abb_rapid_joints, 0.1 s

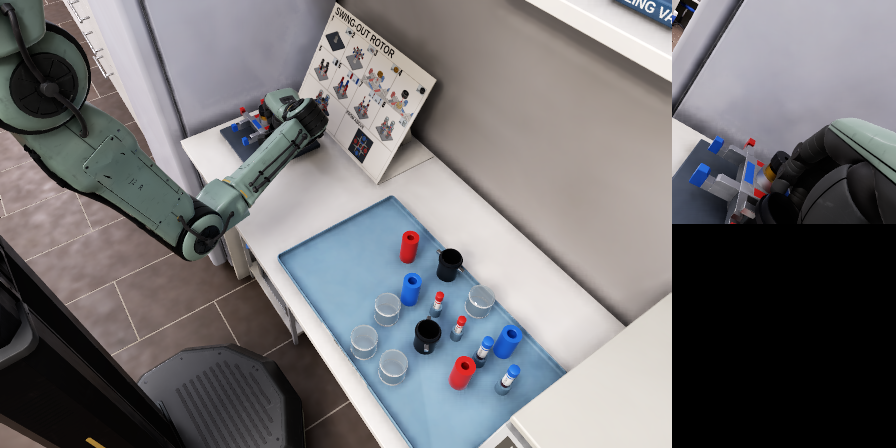R joints -17 11 88 50 -70 -64, 544 327 98, 8 34 -94, 24 91 35, 40, tips 20 25 149, 31 84 150, 8 85 150, -13 51 67. Torso joints 684. Base. Camera 91 -565 949, 36 51 -79, 81 -59 -2
MoveAbsJ [-16.9,10.6,88.2,50.4,-69.7,-64.0], vmax, fine, tool0;
g_MoveTo 40.5;
Set_thumb [19.8,24.8,148.5];
Set_index [30.9,84.3,149.7];
Set_middle [7.6,84.5,149.6];
Set_ring [-13.4,51.4,67.1];
Set_torso [683.6];
Set_base [0.0,0.0,0.0];

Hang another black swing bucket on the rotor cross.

MoveAbsJ [-16.9,10.6,86.1,51.0,-68.3,-65.8], vmax, fine, tool0;
g_MoveTo 25.6;
Set_thumb [21.0,36.9,146.5];
Set_index [29.7,78.5,148.6];
Set_middle [8.4,79.6,148.0];
Set_ring [-13.4,50.6,67.7];
Set_base [-0.1,0.0,0.0];
